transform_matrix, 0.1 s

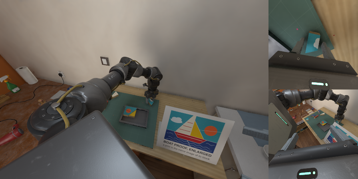R 324 -60 1398, -9 91 -41, 100 9 0, 110. L 611 383 972, 0 0 -100, 96 -27 0, 59. Base. Camera 108 61 1632, 51 54 -67, 73 -69 0
right matrix: -0.036 0.996 -0.087 0.324 0.409 0.094 0.908 -0.060 0.912 -0.003 -0.411 1.398; gripper: 0.110
left matrix: 0.270 0.963 -0.001 0.611 0.963 -0.270 0.003 0.383 0.002 -0.001 -1.000 0.972; gripper: 0.059
base: 0.000 0.000 0.000

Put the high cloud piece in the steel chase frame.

left matrix: 0.270 0.963 0.000 0.611 0.963 -0.270 0.003 0.383 0.002 -0.001 -1.000 0.971; gripper: 0.019
